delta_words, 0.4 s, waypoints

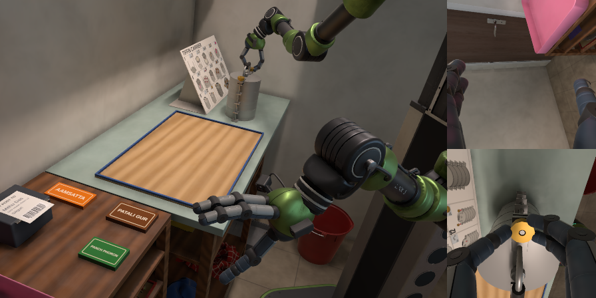R 185 457 1599, 1 100 0, 99 -1 -17, 19, tips 0 -20 144, 12 15 145, -12 18 146. L 37 370 368, -87 34 -36, 31 94 13, 126, tips 0 75 145, 12 -74 147, -12 -74 147. Base. Camera 663, 6 49 87, 99 -12 0

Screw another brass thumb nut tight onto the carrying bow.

R right 1 up 1 cw 10 close 16t500530485i500478491m500473488 L right 1 tipaway 0 B500500499
